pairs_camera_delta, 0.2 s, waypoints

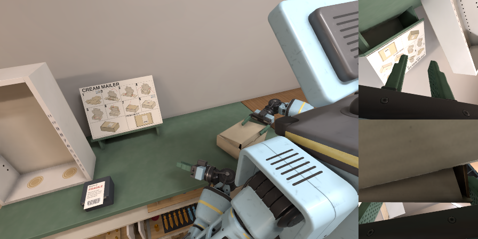R 418 49 991, -75 61 -24, 57 42 -71, 109. L 9 202 777, -87 -17 47, -45 -13 -88, 34. Base. Camera 753, -8 -81 -58

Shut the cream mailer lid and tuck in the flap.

R: position x=+3 y=+8 z=+2 rotation rx=-4.5 ry=+2.6 rz=-3.2 grip=+1 | L: position x=-47 y=+14 z=-13 rotation rx=-5.1 ry=-0.5 rz=+4.6 | base forward=+0 left=+0 turn_left=+0.0
